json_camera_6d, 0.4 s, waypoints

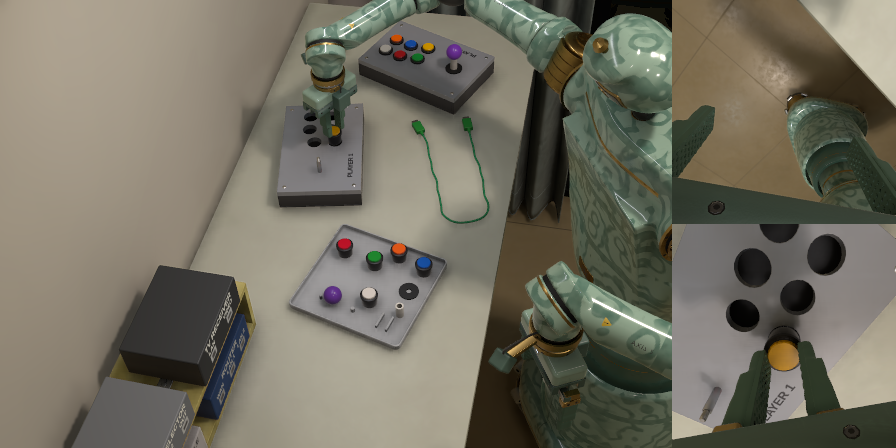R -5 -206 1956, 8 66 75, 72 -56 42, 24. L 298 229 1310, 8 66 75, -26 -71 65, 110. Base. Camera 1426, -8 -66 -75
{"right": {"position": [-0.005, -0.206, 1.956], "rotation": [-0.690, -0.506, 0.517, 0.719, -0.555, 0.417], "gripper": 0.024}, "left": {"position": [0.298, 0.229, 1.310], "rotation": [-0.963, 0.245, -0.113, -0.258, -0.714, 0.651], "gripper": 0.110}, "base": [0.000, 0.000, 0.000]}

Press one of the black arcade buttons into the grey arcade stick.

{"right": {"position": [-0.004, -0.190, 1.972], "rotation": [-0.690, -0.506, 0.517, 0.720, -0.554, 0.418], "gripper": 0.014}, "left": {"position": [0.298, 0.230, 1.310], "rotation": [-0.963, 0.245, -0.113, -0.258, -0.714, 0.651], "gripper": 0.110}, "base": [0.000, 0.000, 0.000]}
